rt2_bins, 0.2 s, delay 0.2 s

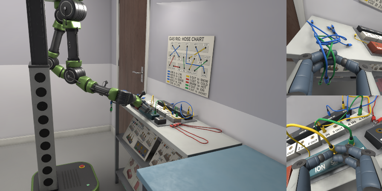R 515 -407 902, 83 -11 -54, -26 -94 -21, 0, tips 0 -10 130, 12 10 130, -12 2 127. L 426 39 890, 90 -17 -40, -10 -98 19, 0, tips 0 4 129, 12 -2 131, -12 -3 130. Base. Camera -108 -1627 1334, 41 88 -24, 91 -41 3

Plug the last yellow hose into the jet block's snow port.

0 128 128 130 128 128 128 255 128 128 128 128 128 128 128 128 128 128 128 128 128 128 128 255 128 128 128 128 128 128 128 128 128 128 128 128
